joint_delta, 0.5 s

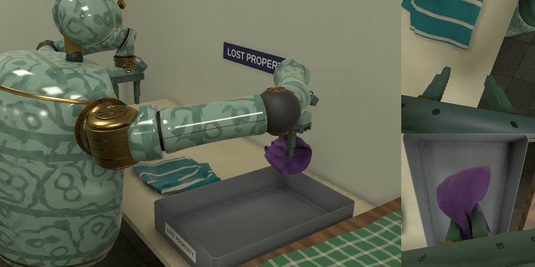R joints 110 30 -97 77 132 -108 68, 592 -188 211, 1 -2 -100, 23 -97 2, 12. L joints 98 77 -69 134 149 -130 16, 358 317 253, 0 0 -100, -100 -1 0, 60. Torso joints 263. Base. Camera -215 -983 704, 51 77 -37, 84 -55 1

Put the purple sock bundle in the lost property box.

R396472601439375491022495 B500500500
